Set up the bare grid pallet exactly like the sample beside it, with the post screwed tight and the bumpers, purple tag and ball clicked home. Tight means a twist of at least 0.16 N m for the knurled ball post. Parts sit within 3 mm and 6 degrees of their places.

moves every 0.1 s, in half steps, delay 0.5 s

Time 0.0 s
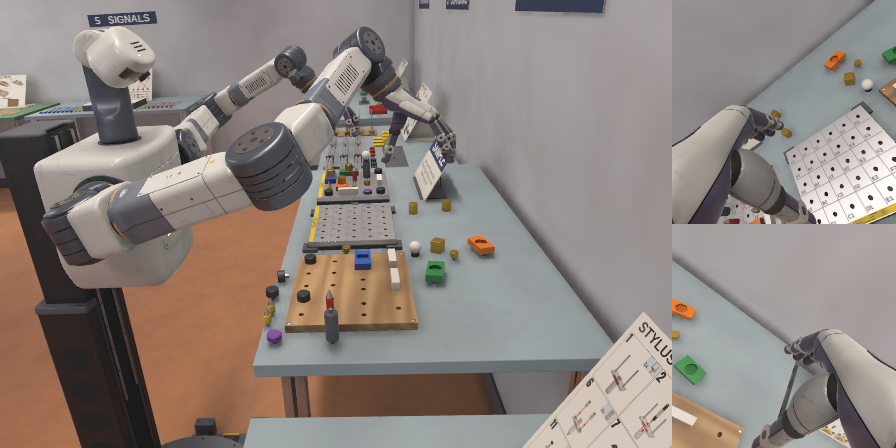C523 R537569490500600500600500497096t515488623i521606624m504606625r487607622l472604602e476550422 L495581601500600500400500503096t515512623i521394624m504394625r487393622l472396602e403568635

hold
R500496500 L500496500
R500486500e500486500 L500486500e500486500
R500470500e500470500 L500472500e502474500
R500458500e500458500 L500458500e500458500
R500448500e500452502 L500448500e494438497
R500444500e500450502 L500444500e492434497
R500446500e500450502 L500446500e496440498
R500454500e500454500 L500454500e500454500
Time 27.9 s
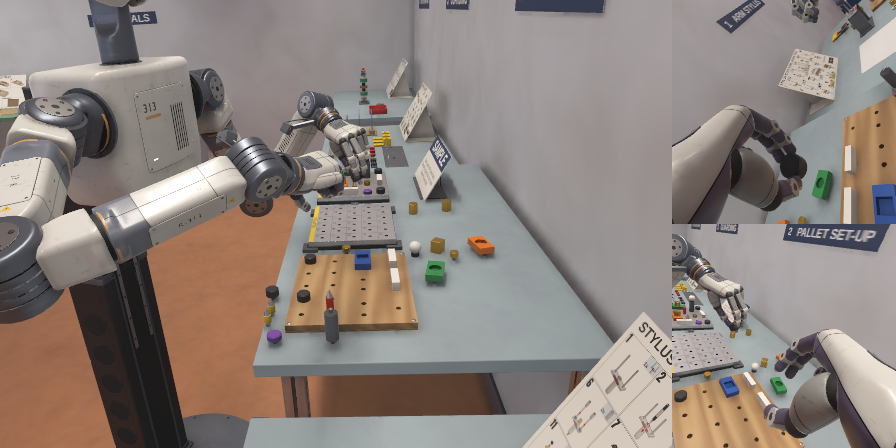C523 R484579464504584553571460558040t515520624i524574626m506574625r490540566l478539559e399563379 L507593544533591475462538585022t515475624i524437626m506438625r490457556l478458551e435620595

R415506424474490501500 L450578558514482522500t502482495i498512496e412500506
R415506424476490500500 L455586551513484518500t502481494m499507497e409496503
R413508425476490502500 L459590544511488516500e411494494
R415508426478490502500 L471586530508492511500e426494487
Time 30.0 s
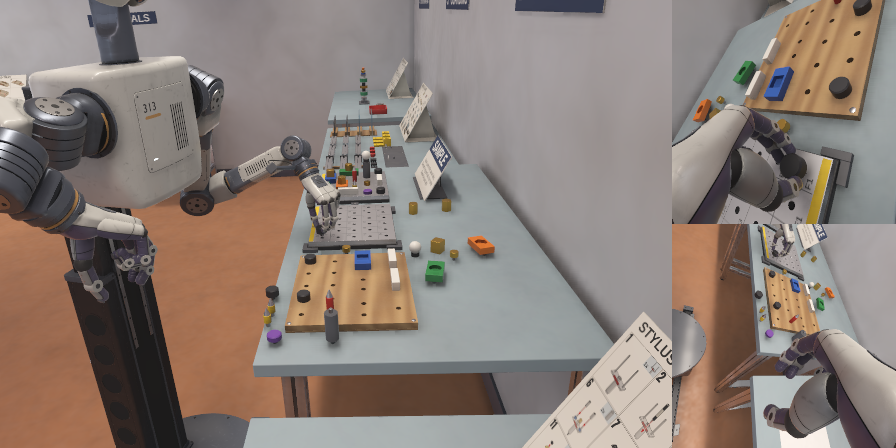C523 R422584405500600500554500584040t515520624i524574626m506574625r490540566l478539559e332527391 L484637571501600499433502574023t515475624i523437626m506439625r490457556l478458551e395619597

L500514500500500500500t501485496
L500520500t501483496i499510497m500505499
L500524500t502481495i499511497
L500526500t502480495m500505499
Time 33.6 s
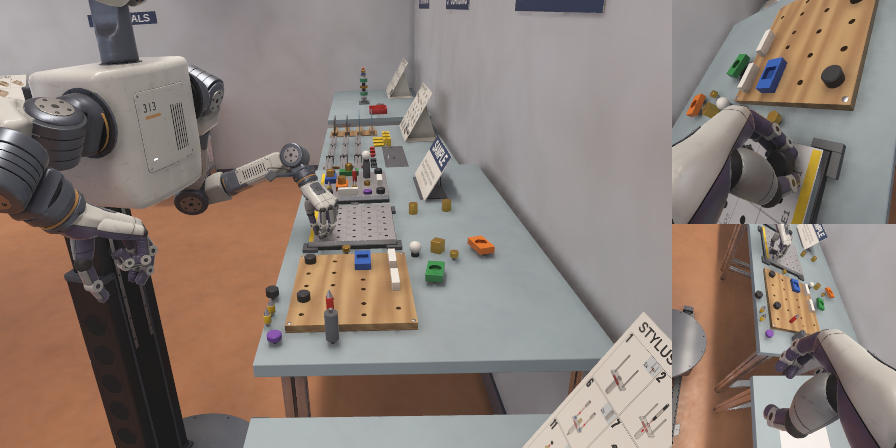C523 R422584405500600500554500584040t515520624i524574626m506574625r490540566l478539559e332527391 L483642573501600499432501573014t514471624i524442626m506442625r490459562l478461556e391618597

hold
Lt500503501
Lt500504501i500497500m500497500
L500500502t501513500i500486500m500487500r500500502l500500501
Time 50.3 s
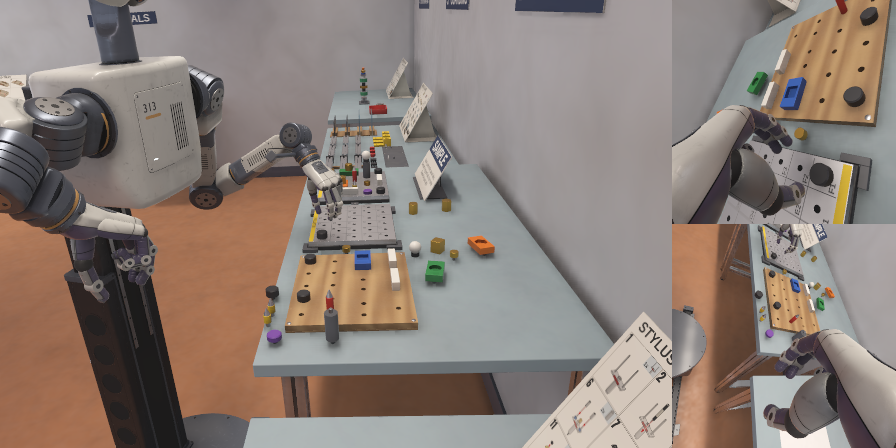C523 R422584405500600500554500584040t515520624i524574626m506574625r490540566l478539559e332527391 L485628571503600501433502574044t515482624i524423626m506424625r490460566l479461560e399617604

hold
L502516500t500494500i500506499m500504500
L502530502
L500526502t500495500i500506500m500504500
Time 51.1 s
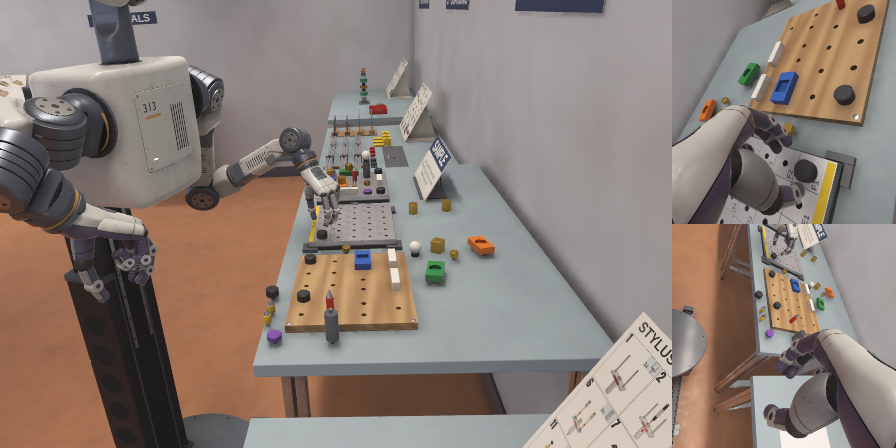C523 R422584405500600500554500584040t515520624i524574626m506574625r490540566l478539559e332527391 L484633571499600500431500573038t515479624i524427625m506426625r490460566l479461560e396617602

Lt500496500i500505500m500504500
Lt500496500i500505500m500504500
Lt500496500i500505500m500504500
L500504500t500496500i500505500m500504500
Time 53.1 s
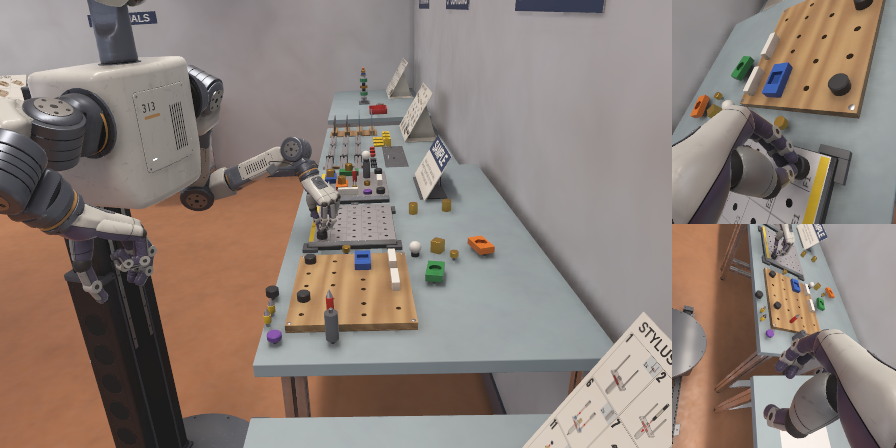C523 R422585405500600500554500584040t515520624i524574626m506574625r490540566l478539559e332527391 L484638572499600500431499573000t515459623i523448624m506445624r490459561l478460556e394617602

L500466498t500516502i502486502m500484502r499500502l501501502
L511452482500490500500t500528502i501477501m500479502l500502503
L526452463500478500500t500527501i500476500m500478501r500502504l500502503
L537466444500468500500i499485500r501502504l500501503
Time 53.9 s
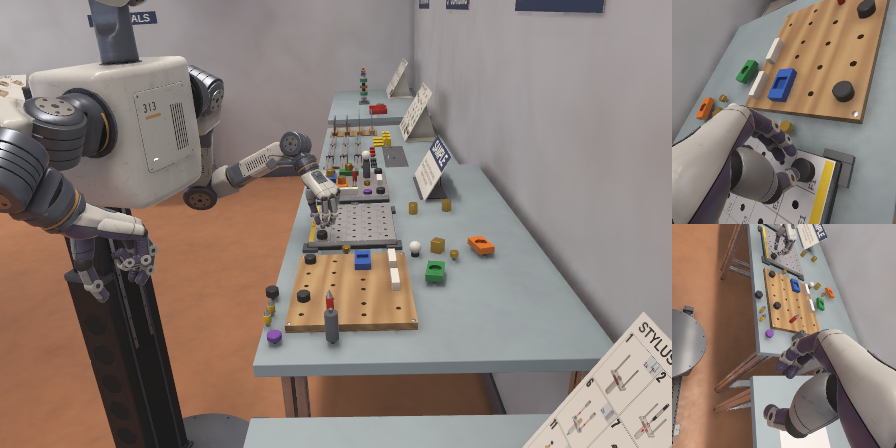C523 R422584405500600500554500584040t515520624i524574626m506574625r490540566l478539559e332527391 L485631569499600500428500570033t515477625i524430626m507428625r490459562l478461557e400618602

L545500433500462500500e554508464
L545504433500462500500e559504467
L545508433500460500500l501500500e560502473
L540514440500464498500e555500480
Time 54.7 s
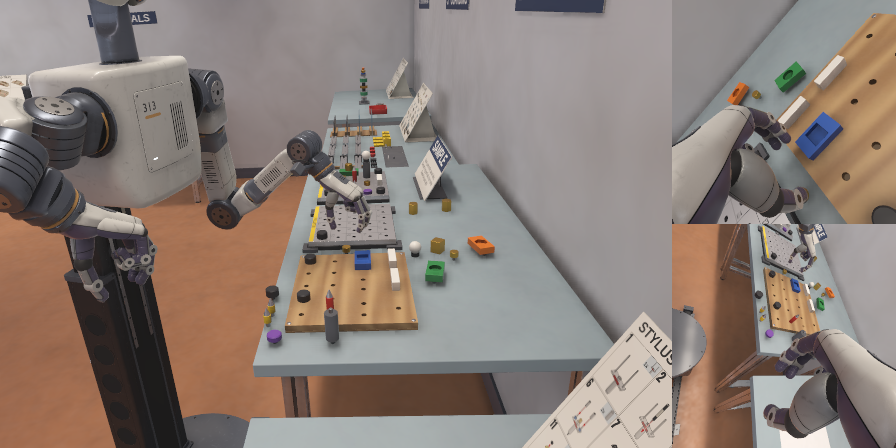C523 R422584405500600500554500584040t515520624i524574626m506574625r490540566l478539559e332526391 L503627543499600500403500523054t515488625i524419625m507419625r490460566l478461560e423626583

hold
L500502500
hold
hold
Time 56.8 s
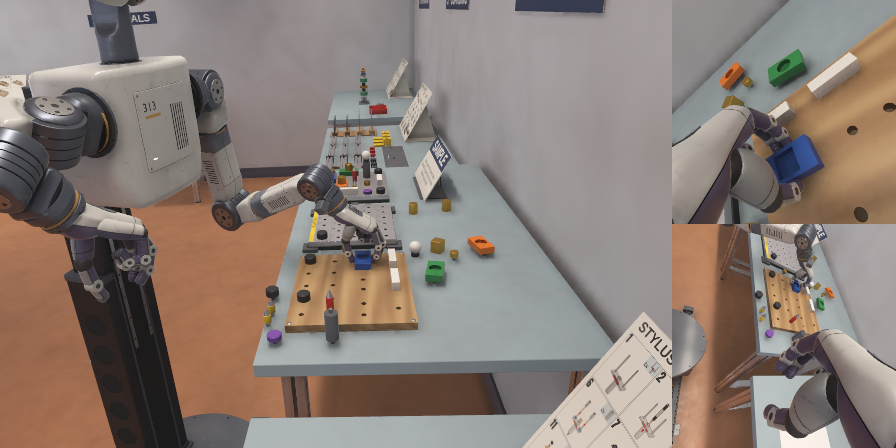C523 R422584405500600500554500584040t515520624i524574626m506574625r490540566l478539559e332526391 L510644534500600500400500504036t515478624i523427625m506427625r490460564l479461558e423626582

hold
Lm499509498r500499498l500499498
L500490500
L500472500
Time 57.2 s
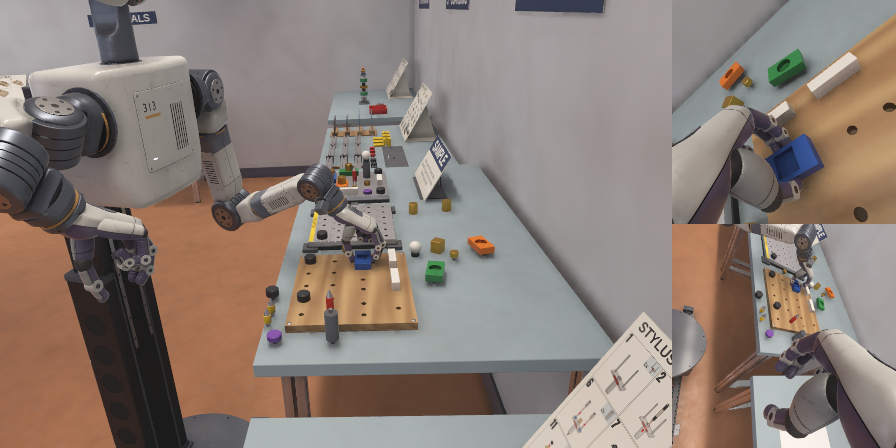C523 R422584405500600500554500584040t515520624i524574626m506574625r490540566l478539559e332526391 L510644534500600500400500504035t515477624i524428625m507427625r490460561l479461555e423626582

L496456513r499499499l500499499
L489448539
L480456567
L472466589r500499499l500499499
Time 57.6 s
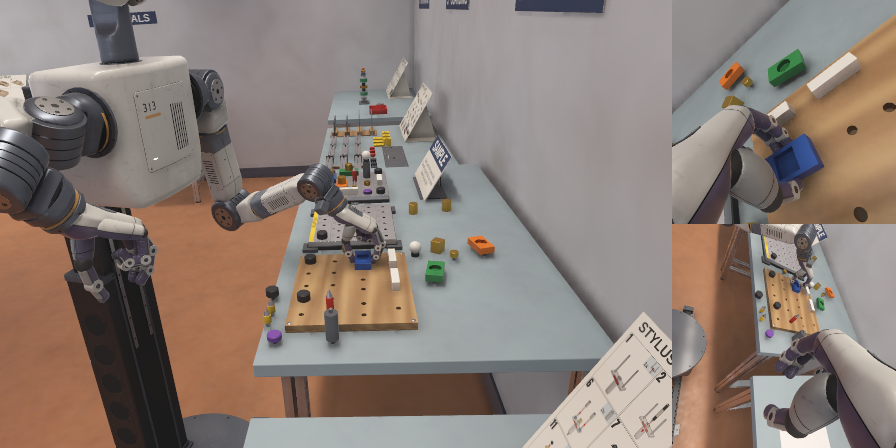C523 R422584405500600500554500584040t515520624i524574626m506574625r490540566l478539559e332526391 L510643534500600500400500504035t515477624i524428625m506427625r490459558l479460552e423626582

L467478600
L468484602
L470490601
L470492601
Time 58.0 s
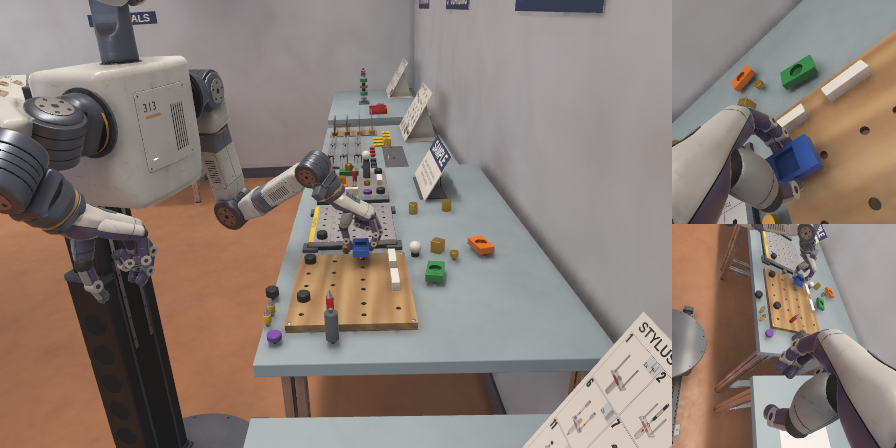C523 R422585405500600501554499584040t515520624i524574626m506574625r490540566l478539559e332526391 L508634541501600500400501503035t515477624i524428625m506427625r490458557l478459551e424625586

L468494603
L466496604
L466498602
L468502602
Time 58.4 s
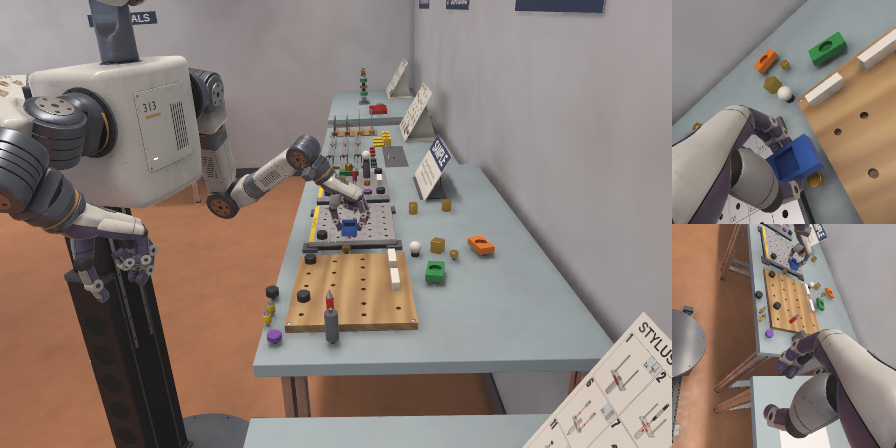C523 R422584405500600501554499584040t515520624i524574626m506574625r490540566l478539559e332526391 L501631562500600500400500504035t515477624i524428625m506427625r490458556l478458551e413621600

L468504603
L468508603
L470514593
L476522578
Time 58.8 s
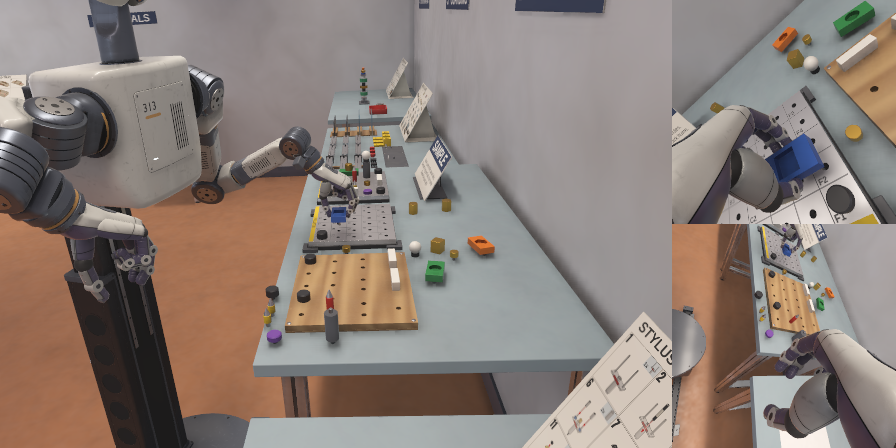C523 R422584405500600501554499584040t515520624i524574626m506574625r490540566l478539559e332526391 L494630582500600500400500504035t515477624i524428625m506427625r490458556l478458551e398612611

L483528552
L493532526
L499526506
hold
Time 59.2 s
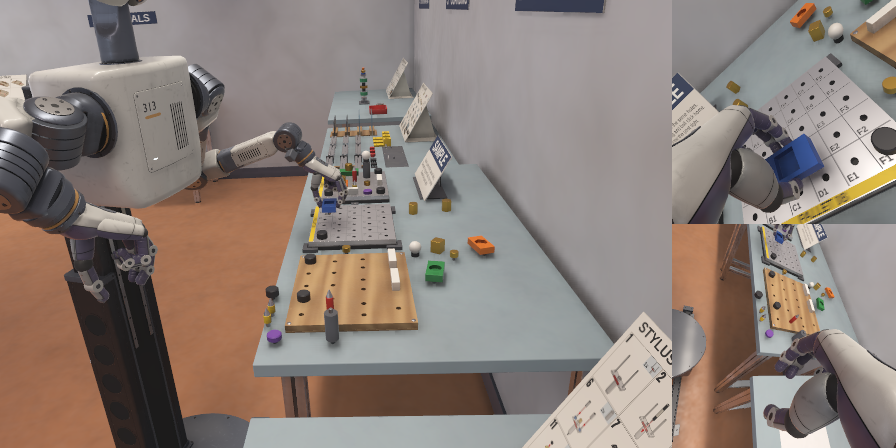C523 R422584405500600501554499584040t515520624i524574626m506574625r490540566l478539559e332526391 L487632603500600500400500504035t515477624i524428625m506427625r490458556l478458551e384604617

hold
hold
L500502500
L500508500
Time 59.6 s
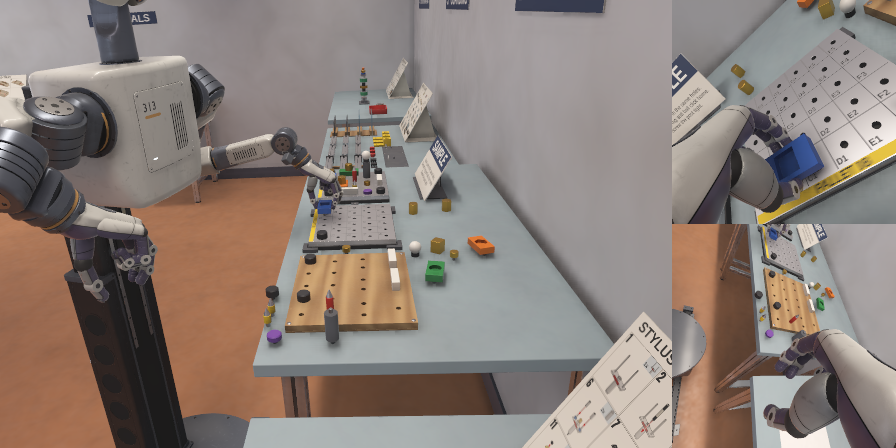C523 R422584405500600500554500584040t515520624i524574626m506574625r490540566l478539559e332526391 L485637610500600500400500504035t515477624i524428625m506427625r490458556l478458551e380602616

L500510500
L500512500
L500512500
L498512500
L500512500
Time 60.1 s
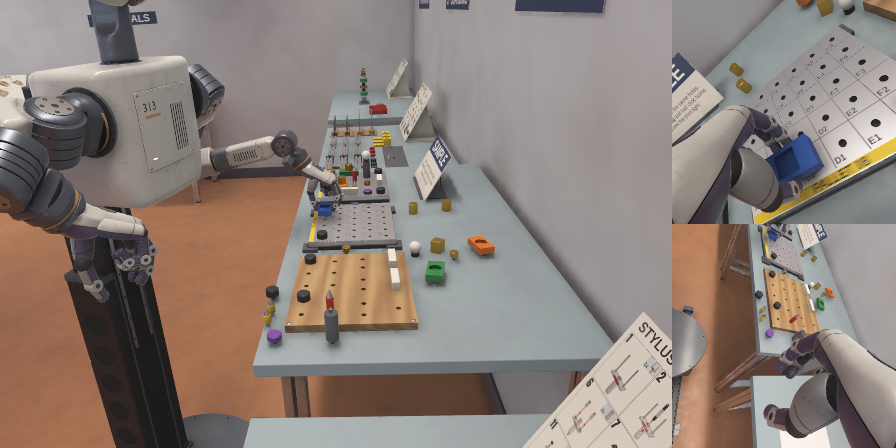C523 R422584405500600500554500584040t515520624i524574626m506574625r490540566l478539559e332526391 L485638610500600500400500504035t515477624i524428625m506427625r490458556l478458551e380602615

L500512500
L500510500
hold
hold
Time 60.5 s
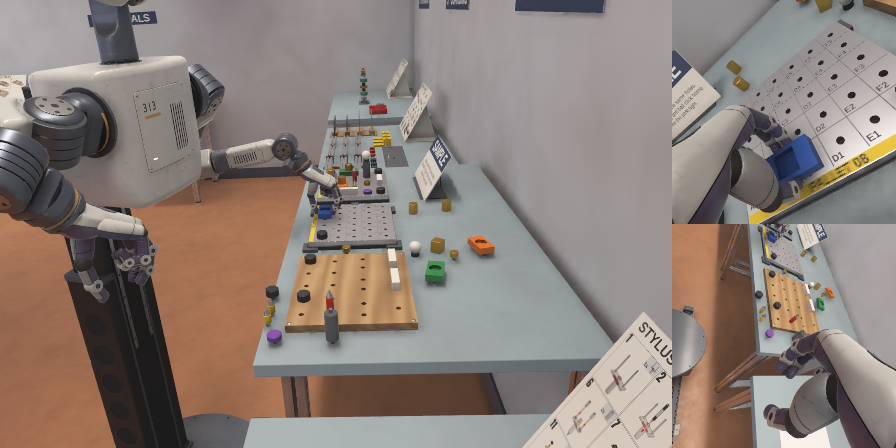C523 R422584405500600500554500584040t515520624i524574626m506574625r490540566l478539559e332526391 L485641610500600500400500504035t515477624i524428625m506427625r490458556l478458551e379602615

hold
L500504500t501489498i500506499m500505499
L500502500t500499500i500501500m500501500
Lt500502500i500498500m500498500
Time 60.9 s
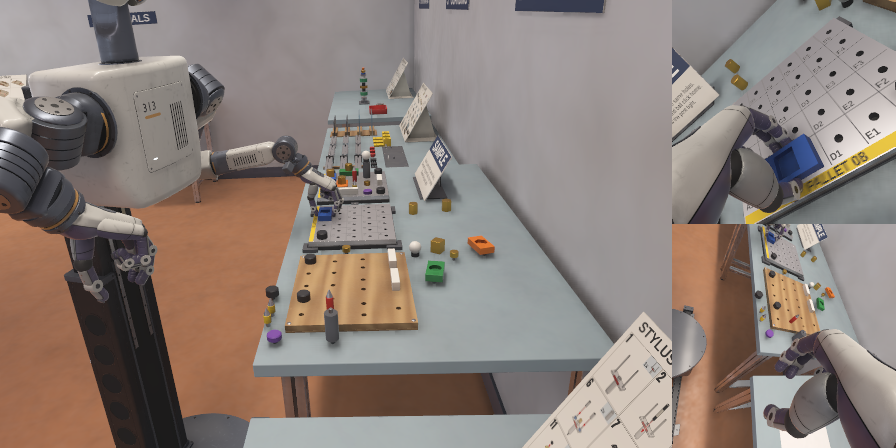C523 R422584405500600501554500584040t515520624i524574626m506574625r490540566l478539559e332526391 L485642610501600500400501504036t515478624i524427625m506427625r490458556l478458551e379603614

Lt500503500i500496500m500496500
Lt500505500i500494500m500494500r500501502l500501501
Lt500505500i500496500m500496500r500501504l500502504
Lt500503500l501503504
L500488500r500501506l501501505
L500468500
L507452484r500501505l500500503
L523448459r500500502
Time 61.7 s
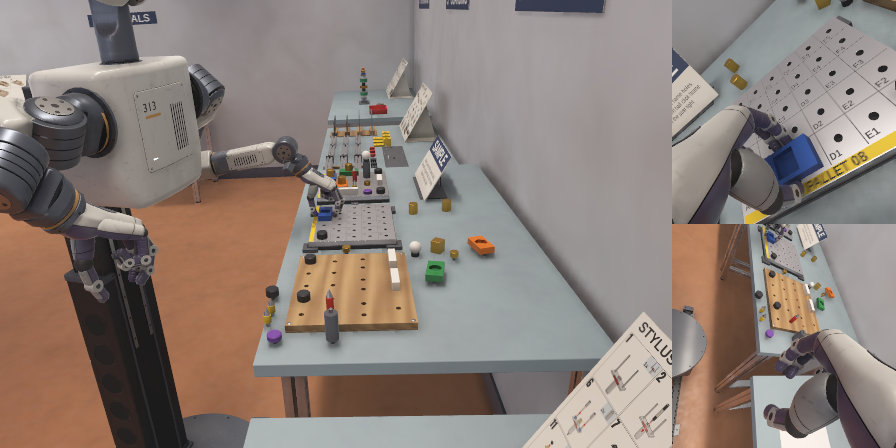C523 R422584405500600500554500584040t515520624i524574626m506574625r490540566l478539559e332526391 L485642610500600500400500504047t515483624i524422625m506422625r490459558l478459552e379603614

L538454430t500495500i500505500m500505500r500500502l500500502
L549466412500500502500
L555476402t500495500i500505500m500505500
L555484400t500496500i500504500m500504500
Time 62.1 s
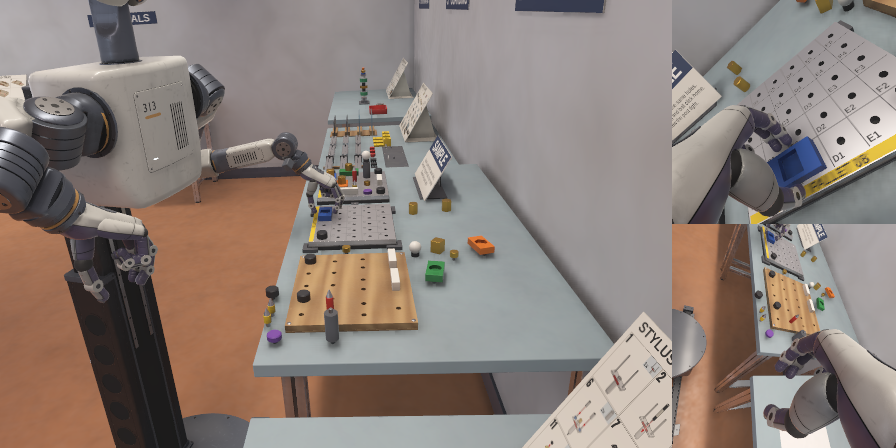C523 R422584405500600500554500584040t515520624i524574626m506574625r490540566l478539559e332526391 L485637609500600500400500503048t515485624i524422625m506421625r490460564l478461557e380602616

L554488398t500498500i500502500m500501500
L555490398t501492499i500505499m500504499r500500498l501500499
L555492398t500497500i500502500m500502500r500500499l501500500
L555494398498500500500t500491498i499505499m500505499r500500498l501500499
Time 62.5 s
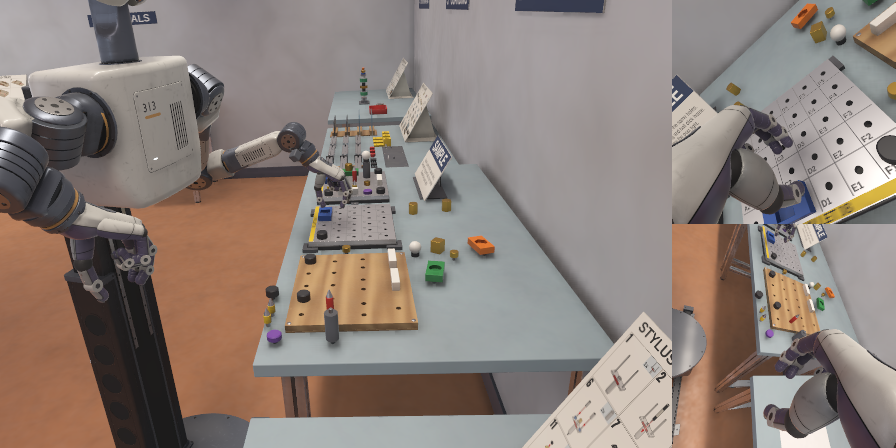C523 R422584405500600500554500584040t515520624i524574626m506574625r490540566l478539559e332526391 L495630593500600500400500504039t515480624i524427625m506426625r490460566l478461559e396608617

L556496398t499503500i500499500m500499500r500500501l500500501
L556500398
L555502398500500500500t500505501m500498501
L554504396
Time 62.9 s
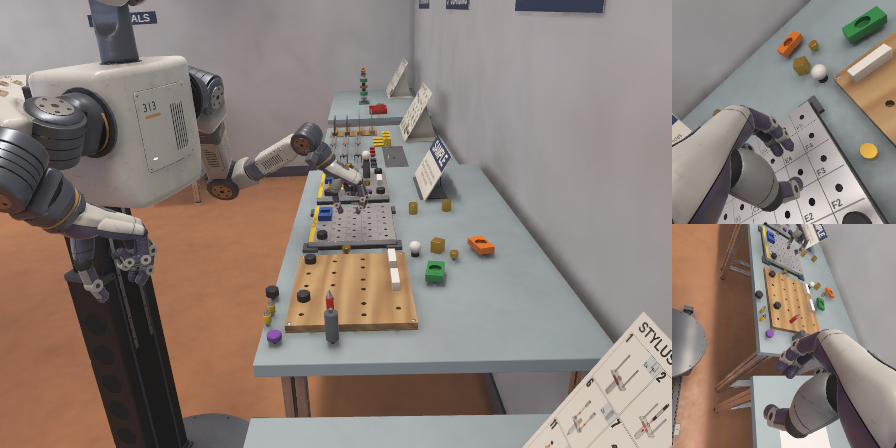C523 R422584405500600500554500584040t515520624i524574626m506574625r490540566l478539559e332526391 L506627572500600500400500503028t516474624i524431625m506430625r490460565l479461559e418615610

L552508405
L544514419
L532520441
L516526467
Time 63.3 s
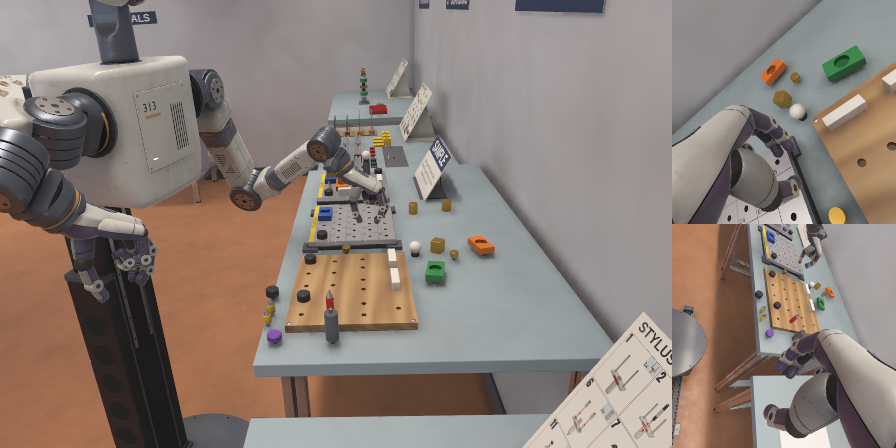C523 R422584405500600500554500584040t515520624i524574626m506574625r490540566l478539559e332526391 L518627551499600500400499503031t515476624i524431625m506430625r490460566l479461560e436619596

L506524489
L500514498
hold
hold
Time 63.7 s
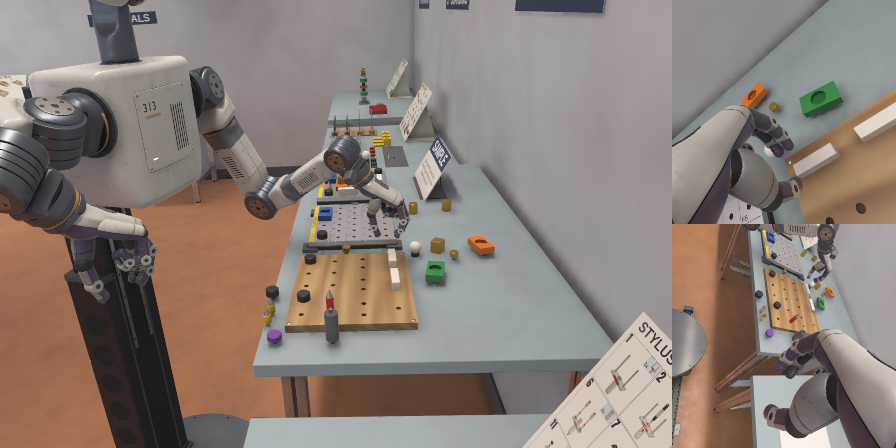C523 R422584405500600500554500584040t515520624i524574626m506574625r490540566l478539559e332526391 L527630535499600500400499503032t515477624i524430625m506430625r490460566l479461560e447620583

hold
L500524502
L501546504502500498500t500496500i500503500m500504500
L501554504t500495499i500501500m500503499r500500499
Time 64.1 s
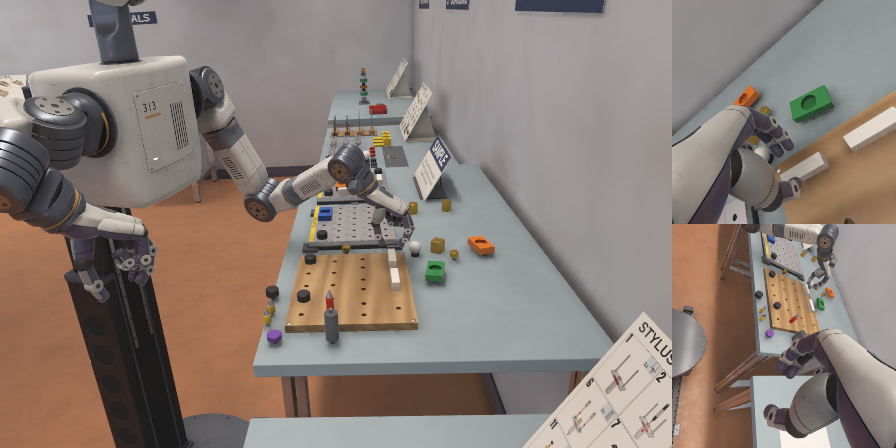C523 R422584405500600500554500584040t515520624i524574626m506574625r490540566l478539559e332526391 L528633533499600500400499503032t515477624i524430625m506430625r490460566l479461560e446620582

L500542502t500497500i500503500m500503500r500499500
L500524500t500495499m500503499r500500499l500500499
Lt500500501m500501500r500500501l500501500
L500500500t500495499i500502500m500503499r500500499l500500499
Lt500498501i500503501m500504501r500500501l500500501
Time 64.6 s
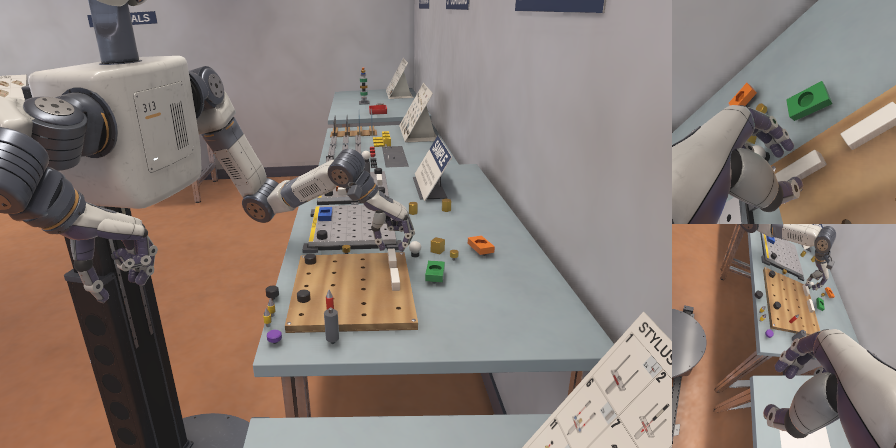C523 R422584405500600500554500584040t515520624i524574626m506574625r490540566l478539559e332526391 L528639533500600500400500503028t515475624i524432625m506432625r490460566l479461560e443621583

Lt500497500i500504500
Lt500498501i500505500m500504501
Lt500501500i500506500m500499500
Lt500499500i500501500m500502499
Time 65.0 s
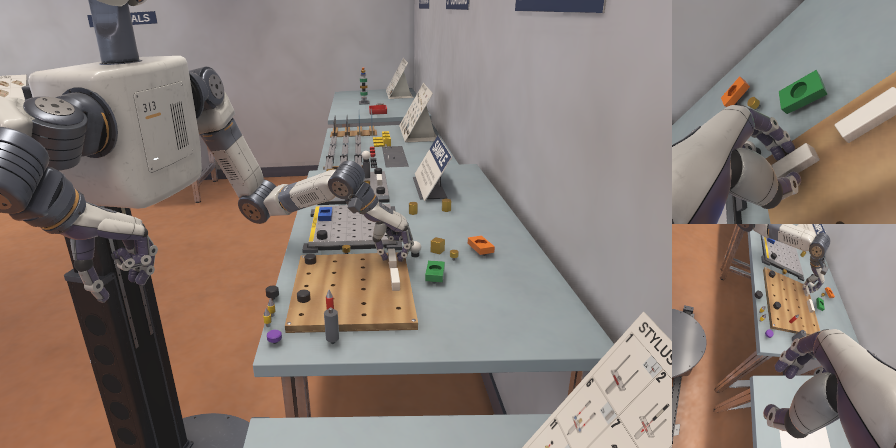C523 R422584405500600500554500584040t515520624i524574626m506574625r490540566l478539559e332526391 L528643534500600500400500503022t515471624i524434625m506435625r490460566l478461559e442621583

Lt501491497i499502498m500505497r500500498l501500498
Lt502482494i499506497m500509496r500500497l501500497
Lt502479493i499508497m499509496r500500497
Lt501481493i499509497r500500497l501500497
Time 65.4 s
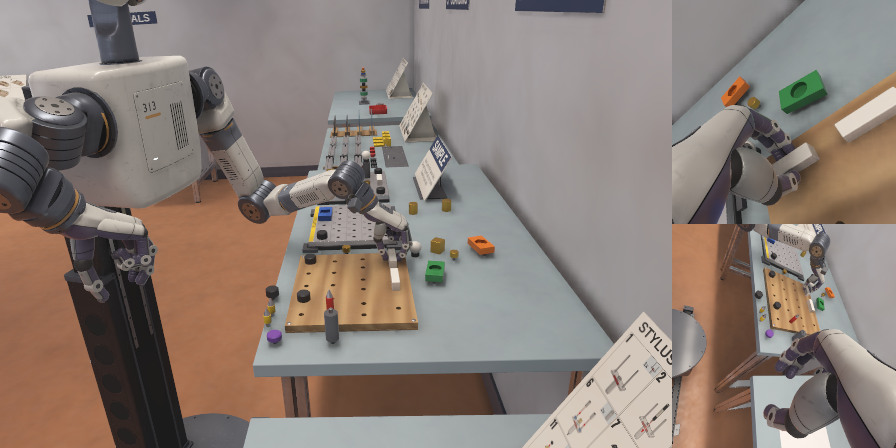C523 R422584405500600500554500584040t515520624i524574626m506574625r490540566l478539559e332526391 L528643534500600500400500503016t515469625i524438626m506438626r490460567l478461560e442621583

Lr500500497
Lt501482494m500509496r500500497l500500498
Li498509497r500500497l500500498
hold
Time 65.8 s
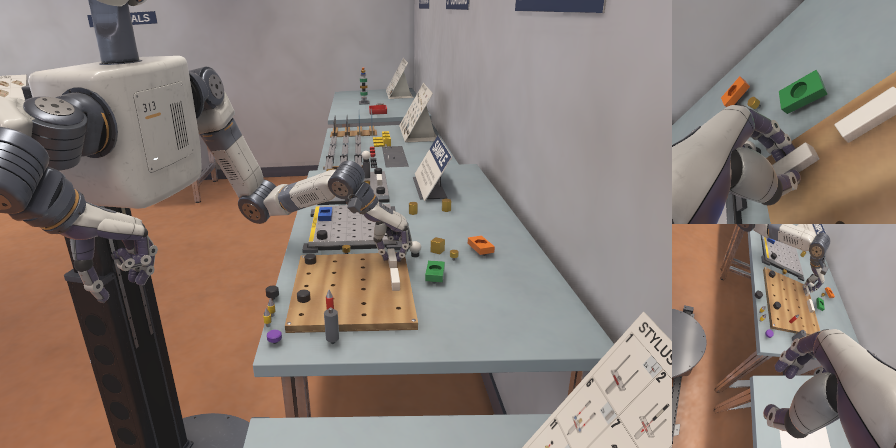C523 R422584405500600500554500584040t515520624i524574626m506574625r490540566l478539559e332526391 L528643534500600500400500503013t516467624i524439625m507439625r490460564l479461558e442621583

Lr500499497l500499498
L500488500
L500468500
L501452516r499499498l500499498
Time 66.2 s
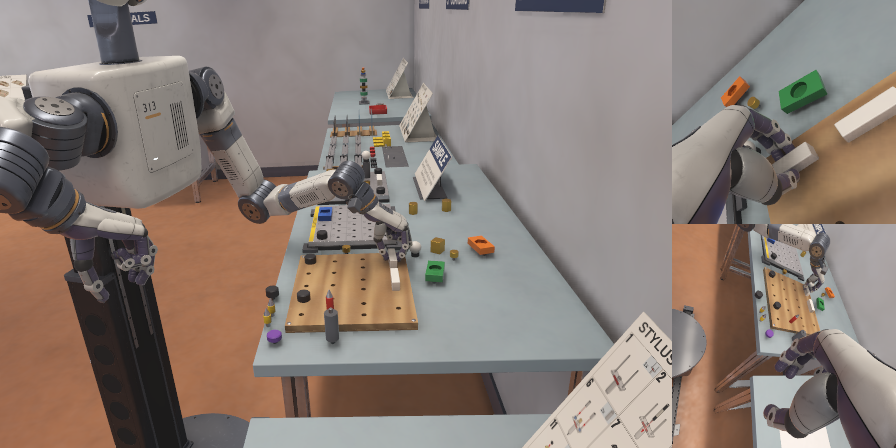C523 R422584405500600500554500584040t515520624i524574626m506574625r490540566l478539559e332526391 L528643534500600500400500503013t515467624i524439625m506439625r490460561l479461555e442621583

L500448547
L502454579
L502466601r500498499l500499500
L503480613
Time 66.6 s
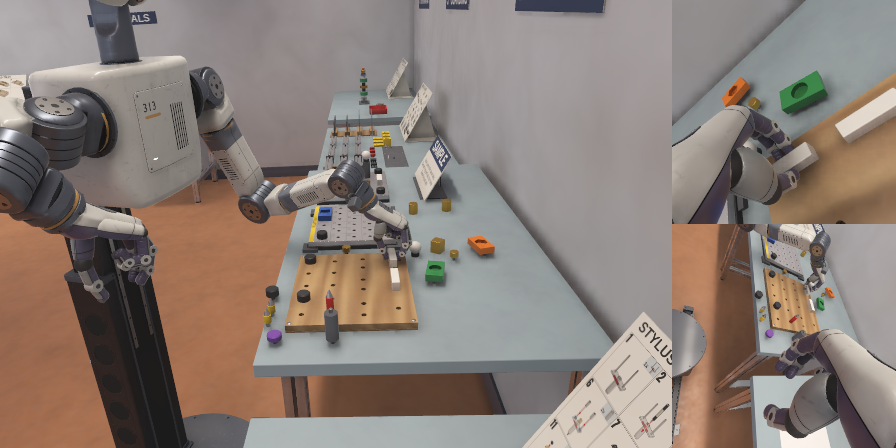C523 R422584405500600500554500584040t515520624i524574626m506574625r490540566l478539559e332526391 L528640534500600500400500503013t515467624i523439625m506439625r490459558l479460553e443621583

L503486617
L502490620
L503494617
L503500617
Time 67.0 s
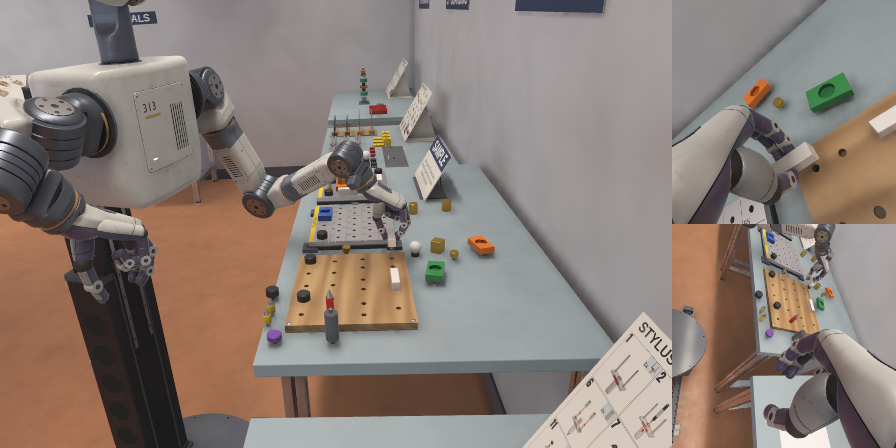C523 R422584405500600501554499584040t515520624i524574626m506574625r490540566l478539559e332526391 L528631547500600500400500503013t515467624i523439625m506439625r490458556l478459551e443619592

L503506617
L502514609
L501522591
L501528561
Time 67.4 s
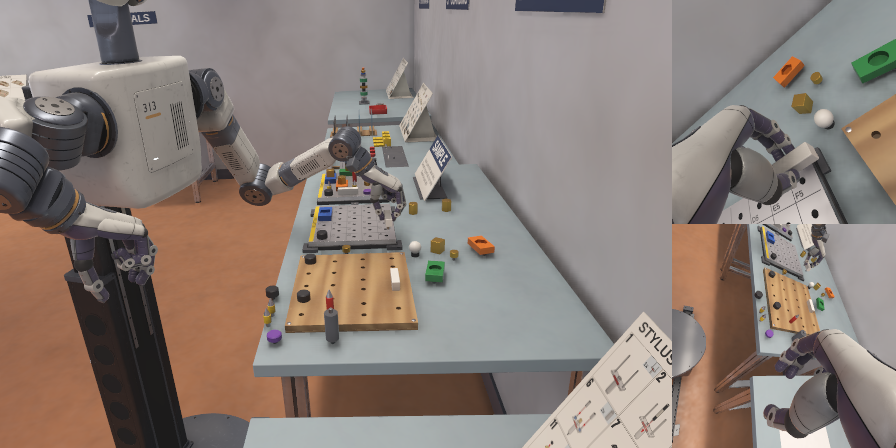C523 R422584405500600501554499584040t515520624i524574626m506574625r490540566l478539559e332526391 L528629571500600500400500503013t515467624i523439625m506439625r490457556l478458551e436614606

L501534528
L501528506
L500514498
hold
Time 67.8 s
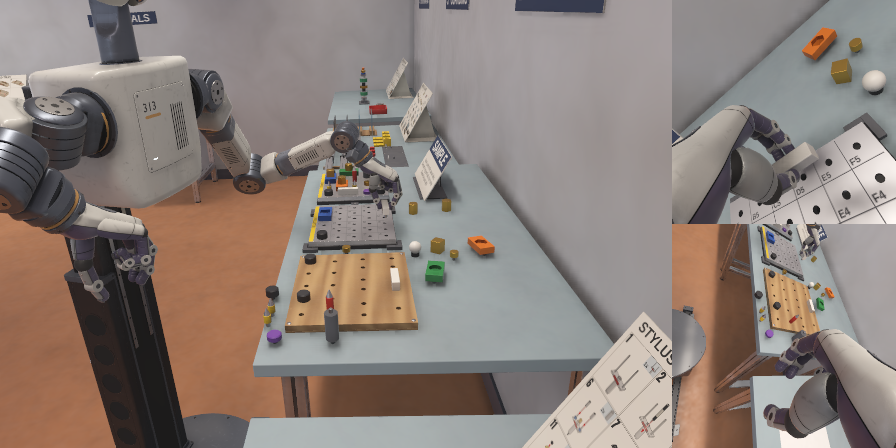C523 R422584405500600501554499584040t515520624i524574626m506574625r490540566l478539559e332526391 L529632594500600500400500503013t515467624i523439625m506439625r490457556l478458551e429610616

L500500500
hold
L500500500
L498502500500502500500
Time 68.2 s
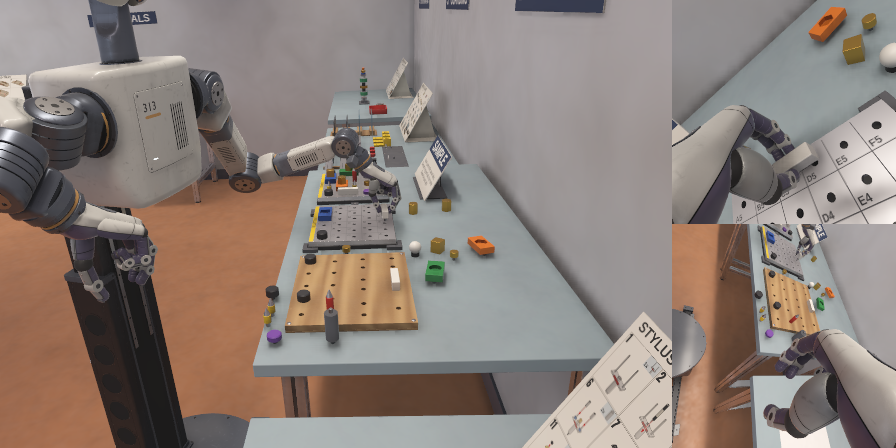C523 R422584405500600500554500584040t515520624i524574626m506574625r490540566l478539559e332526391 L529637597500600500400500503013t515467624i523439625m506439625r490457556l478458551e427610616

L498506502500506500500
L498508502
L500510502
L500512500
L500514500
L500512500
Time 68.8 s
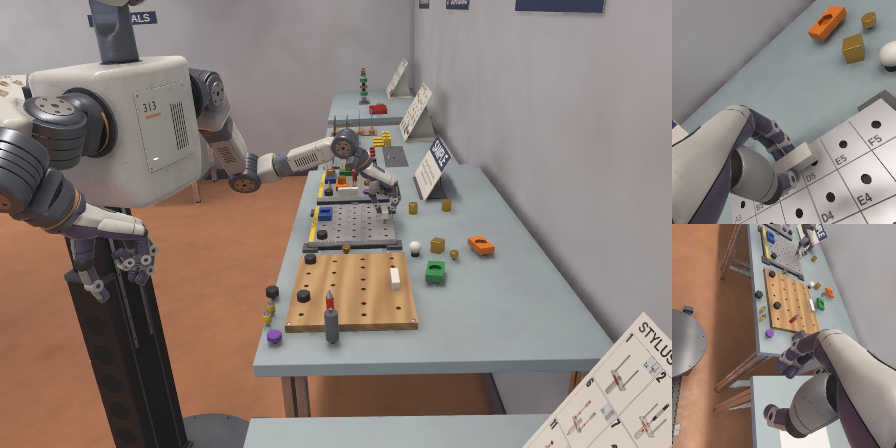C523 R422584405500600500554500584040t515520624i524574626m506574625r490540566l478539559e332526391 L528637597500600500400500504013t515467624i523439625m506439625r490457556l478458551e427610617

L500512500
hold
hold
hold
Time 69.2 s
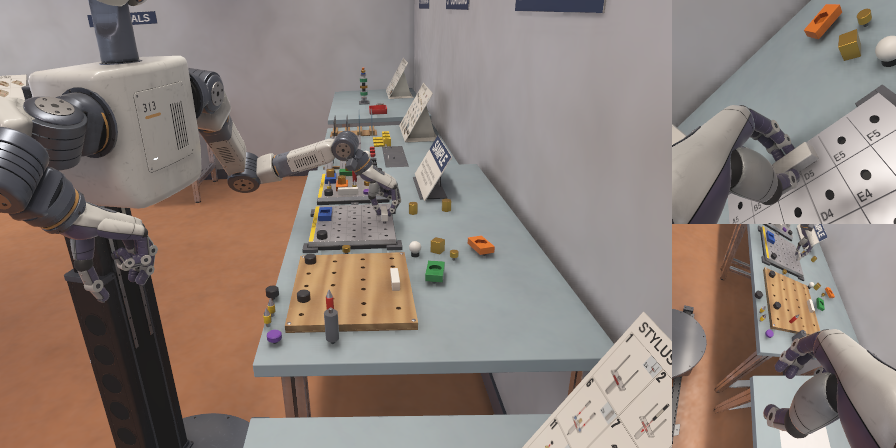C523 R422584405500600500554500584040t515520624i524574626m506574625r490540566l478539559e332526391 L529639597500600500400500506013t515467624i523439625m506439625r490457556l478458551e426610616

hold
hold
Lt500490497i500505499m500505499
L500500500t500499500i500501500m500501500
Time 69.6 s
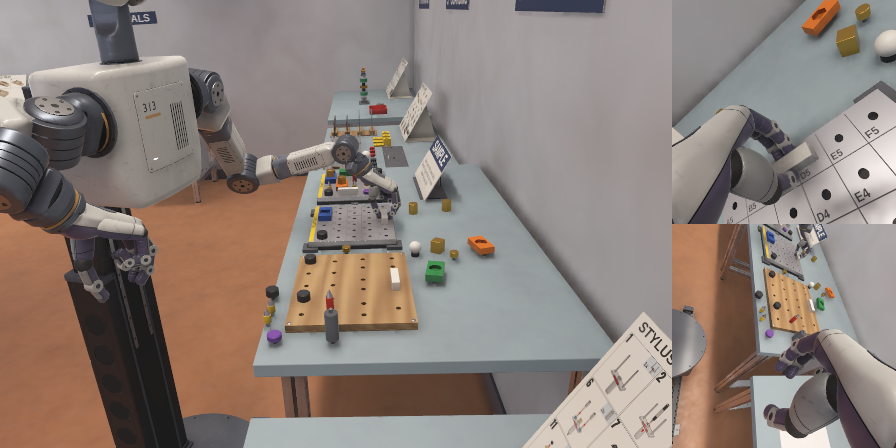C523 R422584405500600500554500584040t515520624i524574626m506574625r490540566l478539559e332526391 L529641597500600500400500506013t515467624i523439625m506439625r490457556l478458551e426611616

Lt500502500i500498500m500498500
Lt500504500i499496500m500496500
Li500496500
Li500498500m500497500
Lt500502500i500499500m500498500r500502504l501502503
L500488500t500502500i500499500l500501503
L500468500m500499500r500502507l500501504
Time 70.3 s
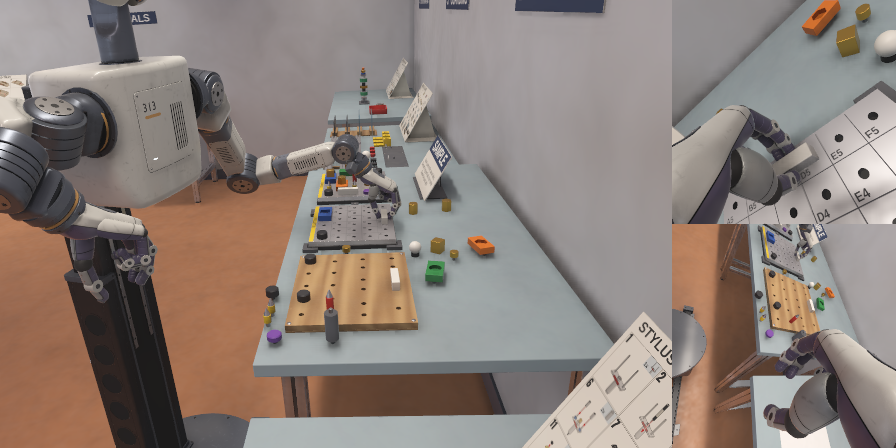C523 R422584405500600500554500584040t515520624i524574626m506574625r490540566l478539559e332526391 L528641597500600500400500506018t515470624i523436625m506437625r490457556l478458551e426611616

L499452482r500500504
L499450449r500500502
L497458417t500504500i500496500m500496500r500500502l500500502
L497468397r500501503
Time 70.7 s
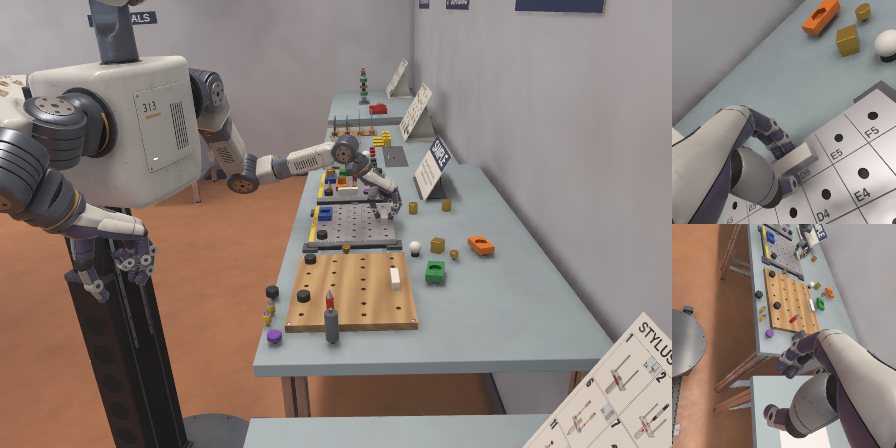C523 R422584405500600500554500584040t515520624i524574626m506574625r490540566l478539559e332526391 L528641597500600500400500506024t515472624i523434625m506434625r490459559l478459553e426611616

L497478385498498500500r500500502
L498484380r500500502l501500501
L496488381
L497490383
